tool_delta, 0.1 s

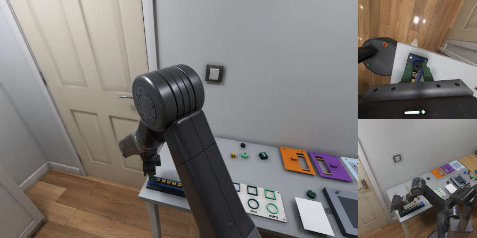R -120 653 500, 0 100 0, -13 0 99, 24. Base. Camera 1506, 0 57 82, 100 0 0

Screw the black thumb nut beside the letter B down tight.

R500500499500500555476 B500500500
